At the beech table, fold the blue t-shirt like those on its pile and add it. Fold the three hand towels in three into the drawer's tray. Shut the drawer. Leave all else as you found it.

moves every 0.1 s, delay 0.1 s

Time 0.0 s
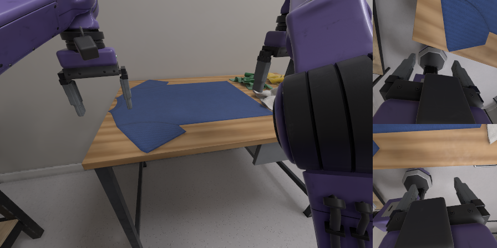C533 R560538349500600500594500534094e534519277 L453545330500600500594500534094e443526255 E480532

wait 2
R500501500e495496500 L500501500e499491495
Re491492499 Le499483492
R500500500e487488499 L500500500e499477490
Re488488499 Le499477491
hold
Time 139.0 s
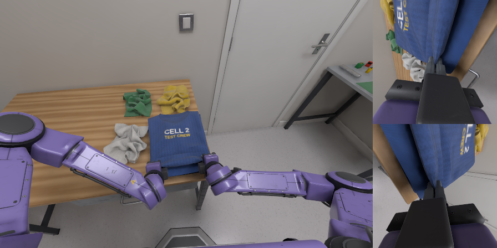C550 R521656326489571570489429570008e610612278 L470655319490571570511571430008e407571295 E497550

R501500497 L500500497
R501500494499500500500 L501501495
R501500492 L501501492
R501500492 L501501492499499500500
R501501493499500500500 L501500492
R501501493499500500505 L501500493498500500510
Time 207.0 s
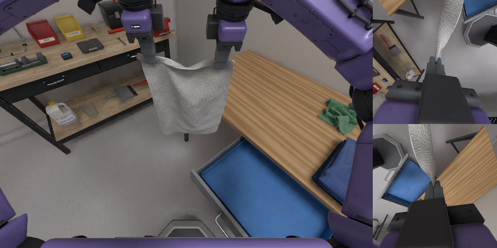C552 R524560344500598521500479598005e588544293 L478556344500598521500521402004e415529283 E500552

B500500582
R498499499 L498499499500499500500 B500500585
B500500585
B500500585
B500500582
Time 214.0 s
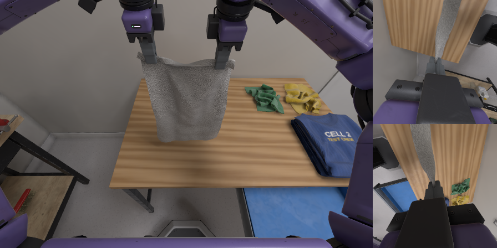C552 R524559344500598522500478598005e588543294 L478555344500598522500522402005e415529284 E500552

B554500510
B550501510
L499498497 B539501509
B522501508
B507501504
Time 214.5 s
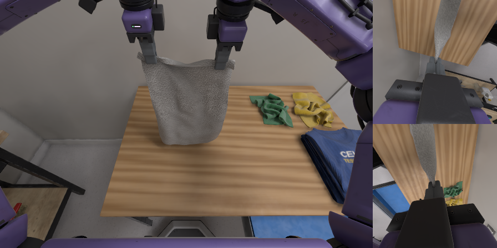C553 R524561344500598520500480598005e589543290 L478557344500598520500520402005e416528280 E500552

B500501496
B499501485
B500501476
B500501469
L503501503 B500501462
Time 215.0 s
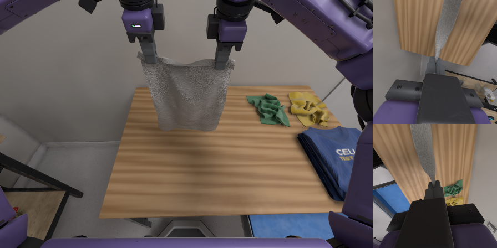C552 R524560344501598521500479598005e588543294 L478556344500598521500521402005e415528283 E500552

B500501456
R501499497 B500501450
B500501445
B499501439
B500501434
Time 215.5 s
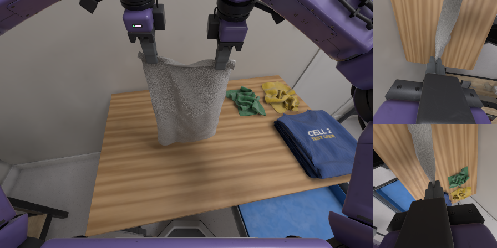C552 R525560344500598521500479598005e587543295 L479556344500598521500521402005e415528282 E500552

R501500500 L501500500 B500501429
B500501425
B499501421
B500501417
R501499499 B500501414
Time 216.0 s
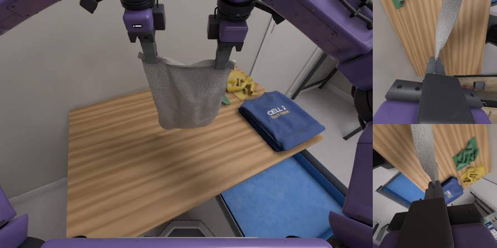C552 R525561344500598520500480598005e586543295 L479556344500598521500521402005e414528281 E500552

L501500500 B500501412
L501500500 B500501410
B500501409
B500501408
B500501408
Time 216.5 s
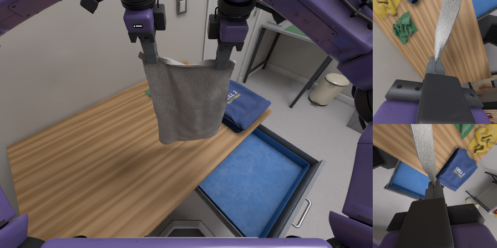C552 R525561344500598520500480598005e586543296 L479556344500598521500521402005e414528281 E500552

B500501409
B500501410
B500501412
B501501414
B501501417
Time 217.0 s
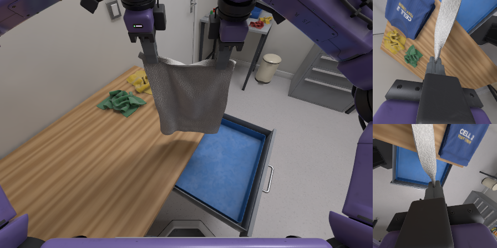C552 R525560344500598521500479598005e586543295 L479556344500598521500521402005e414528281 E500552

B501501420
B500501424
B500501428
B500501434
R499500499 B501501439
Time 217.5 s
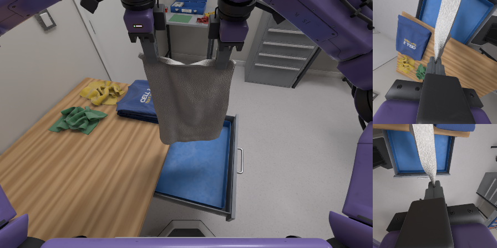C552 R525560344500598521500479598005e587543295 L479556344500598521500521402005e414528282 E500552

B501501445
R498500500 L498500500 B501501450
B500501457
B500501464
B501501472
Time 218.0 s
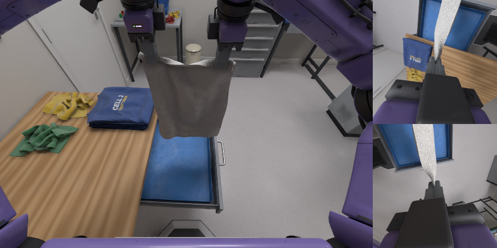C552 R525561344500598520500480598005e587543294 L479556344500598521500521402005e415528282 E500552

B501501479
R498500501 L498500500 B501501485
B500501492
hold
hold
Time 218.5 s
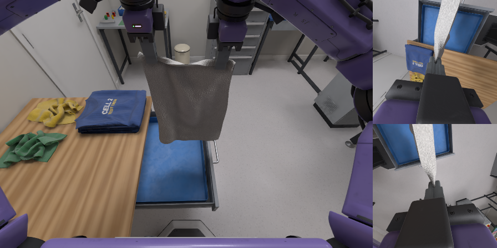C552 R524561344500598520500480598005e588543293 L478556344500598521500521402005e415528283 E500552

hold
L499500500
R500500500
hold
hold
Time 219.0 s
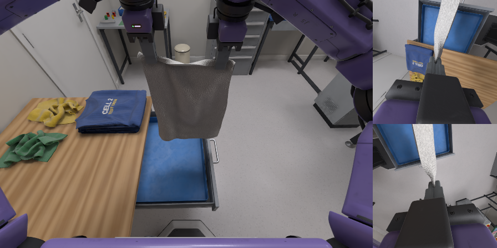C552 R524561344500598521500479598005e588543293 L478556344500598521500521402005e415528283 E500552

B500500500
hold
hold
hold
E500502
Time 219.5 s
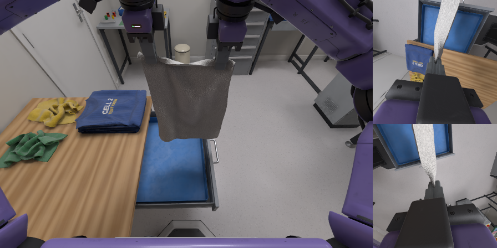C552 R524560344500598521500479598005e588543293 L478556344500598521500521402005e415528283 E500552

E500509
E500517
E500518
hold
hold
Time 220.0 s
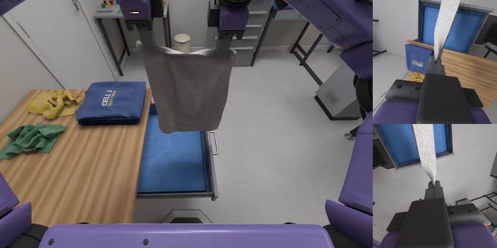C555 R524559345500598521500479598005e588542294 L478555345500598521500521402005e416527284 E500555

hold
hold
hold
hold
hold
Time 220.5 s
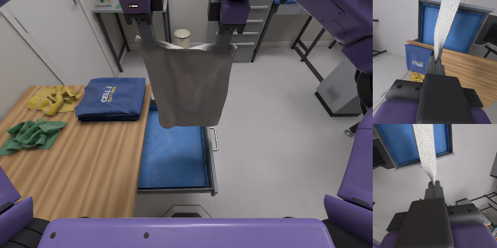C556 R524559345500598521500479598005e588542294 L478555345500598521500521402005e416527284 E500556

hold
hold
hold
hold
hold
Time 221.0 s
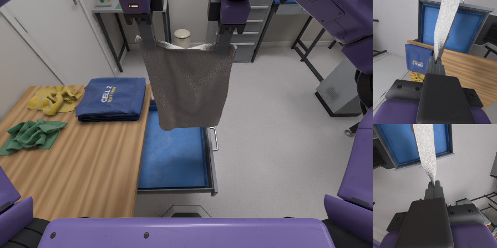C556 R524559345500598521500479598005e588542294 L478555345500598521500521402005e416527284 E500556

hold
hold
hold
hold
hold
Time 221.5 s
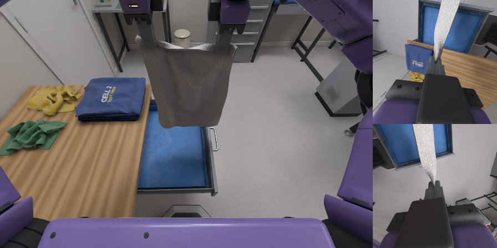C556 R524559345500598521500479598005e588542294 L478555345500598521500521402005e416527284 E500556

hold
hold
hold
hold
hold
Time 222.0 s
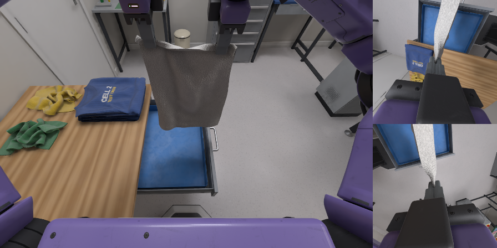C556 R524559345500598521500479598005e588542294 L478555345500598521500521402005e416527284 E500556

hold
hold
hold
hold
hold
hold
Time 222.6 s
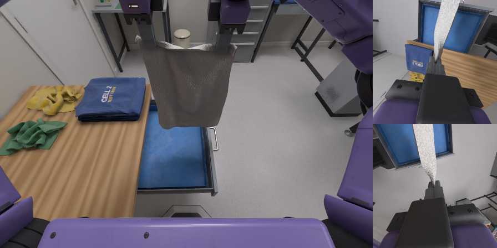C556 R524559345500598521500479598005e588542294 L478555345500598521500521402005e416527284 E500556

R500500500
R497500502 L497500502
R495500505 L494500505500500501500
R491500508 L490500508
R489501511501500500500 L487501510501500502500
R486502513 L484501511501500502500
R485502514 L483501512501500503500
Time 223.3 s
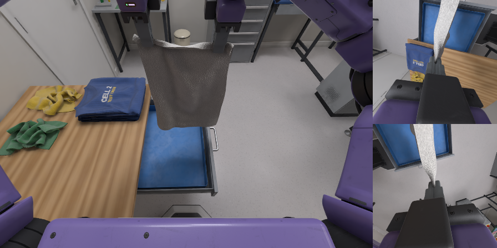C556 R522559347500598521500479598005e586542295 L476555347499598521500521402005e415527285 E500556

R484502515 L481502513
R483503516501500500500 L480503515501500503500
R481505518 L478504516501500503500
R480506519502499501500e476509510 L477505517501499504500
R479508519e475511510 L477507518501499504500
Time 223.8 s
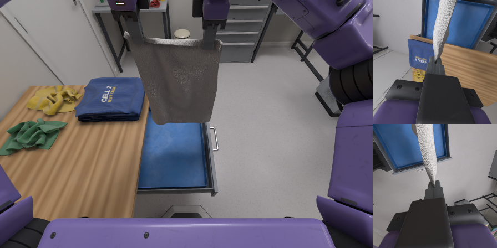C556 R517560352501598521500479598005e577542298 L469556352496598522499522402005e414529285 E500556

R480509519502499501500 L477508518501499504500
R483510518 L480509516502500504500
R485510516502499500500 L482510514502500505500e496509506
R489510513 L486511512502500505500
R491511511 L490511510501499504500
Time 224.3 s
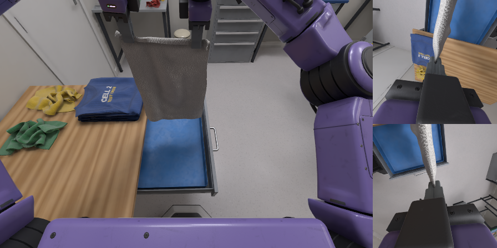C556 R508564361499597523498477597005e568546301 L460559359490597523500523403005e412531287 E500556

R495513508 L494511508501499503500
R498513507502500500500 L497513506
R500515505 L499515505501500502500
R501517504 L499516504
R501519504e505514505 L499519504
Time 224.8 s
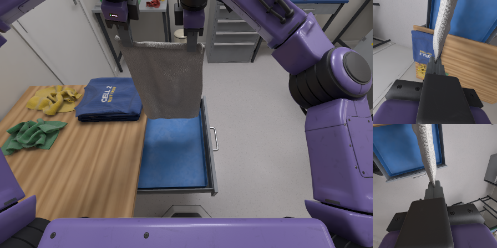C556 R506569364499597524497476597005e566549302 L457564363486596524500524403005e412534289 E500556

R501522503e506517505 L499521503
R500524504 L500524504
R500527503 L500526503501501500500
R500528503 L500528503
R501530502501500500500 L500530502e491515504
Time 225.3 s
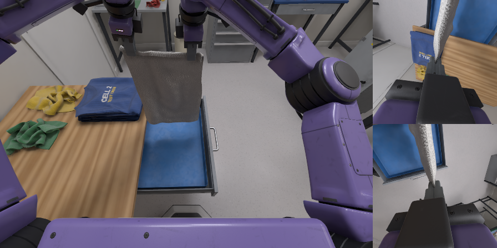C556 R506578366499597525497475597005e568555304 L457573364485596524500525403005e410537290 E500556

R500530502 L499530502e492516505
R500530502 L500531501
R500529502 L500529501
R501528501e507518502 L500528501
R501526500e506517502 L500526501
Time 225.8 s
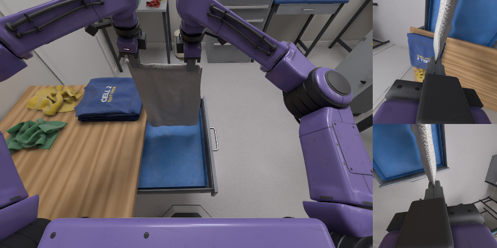C556 R506590367499597525497475597005e571561305 L457585365486596525499525403005e407543292 E500556

R500524500e504516502 L500524500
R500521500e504513501 L500522500501500500500
R500519500 L499520500
R500516500501500500500 L499517500
R500514500 L500514499
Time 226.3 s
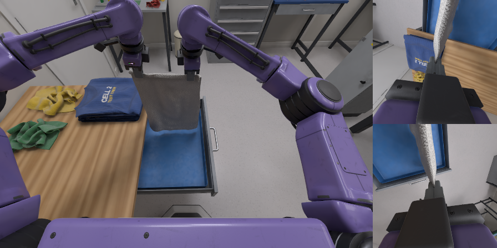C556 R506599367499597525497475597005e572568306 L457594366486596525499525403005e405547293 E500556

R501509500 L500509500
L500504500
hold
hold
hold
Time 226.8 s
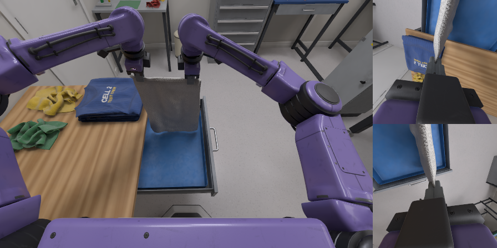C556 R506604367499597526497474597005e573570306 L457599366486596525499526403005e405548293 E500556

hold
R500500500
hold
hold
hold
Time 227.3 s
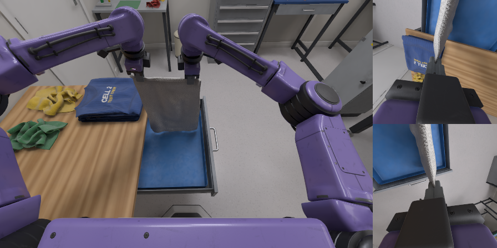C556 R506604367499597526497474597005e573570306 L457599366486596526499526403005e404548293 E500556

hold
hold
hold
hold
R500501500 L500502500
R500504499 L500504500e499505501
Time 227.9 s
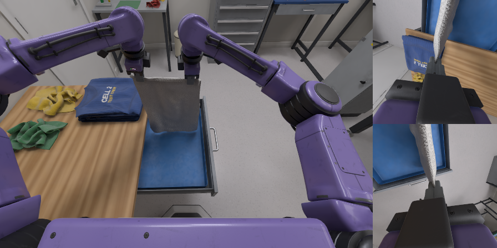C556 R506604367499597526497474597005e573570306 L457599366486596526499526403005e405548293 E500556

R500506499 L500507499e499506501
R501509499 L500508499e498507501
R501510499 L500510499
R501511499 L500511498
R500511497 L500512497
